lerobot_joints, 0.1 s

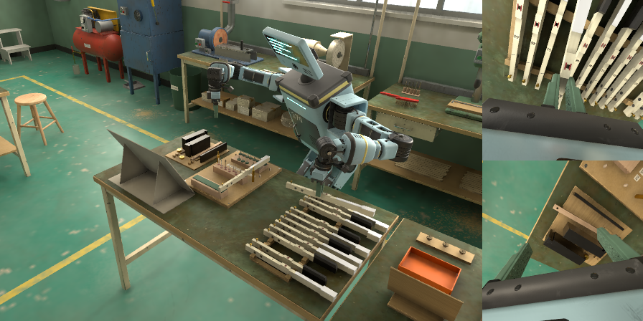R joints 126 54 -84 104 -81 102 -108, 489 -288 223, 0 0 -100, 35 94 0, 110. L joints 113 94 -82 115 92 -94 -37, 367 503 144, 1 1 -100, 85 53 1, 12. Torso joints 412. Base. Camera 1234 1490 1032, -39 -77 -50, -89 45 1
{"right_j1.pos": 125.6, "right_j2.pos": 54.1, "right_j3.pos": -84.0, "right_j4.pos": 104.0, "right_j5.pos": -81.1, "right_j6.pos": 101.6, "right_j7.pos": -108.3, "right_grip.pos": 100, "left_j1.pos": 112.9, "left_j2.pos": 93.7, "left_j3.pos": -81.8, "left_j4.pos": 115.2, "left_j5.pos": 91.9, "left_j6.pos": -94.1, "left_j7.pos": -36.5, "left_grip.pos": 11, "t1.pos": 411.9, "forward.pos": 0.0, "left.pos": 0.0, "turn_left.pos": 0.0}

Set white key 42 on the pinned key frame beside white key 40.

{"right_j1.pos": 125.6, "right_j2.pos": 54.1, "right_j3.pos": -84.0, "right_j4.pos": 104.0, "right_j5.pos": -81.1, "right_j6.pos": 101.5, "right_j7.pos": -108.3, "right_grip.pos": 100, "left_j1.pos": 114.4, "left_j2.pos": 84.2, "left_j3.pos": -80.6, "left_j4.pos": 116.6, "left_j5.pos": 93.3, "left_j6.pos": -96.7, "left_j7.pos": -12.8, "left_grip.pos": 0, "t1.pos": 411.9, "forward.pos": 0.1, "left.pos": 0.2, "turn_left.pos": 0.0}
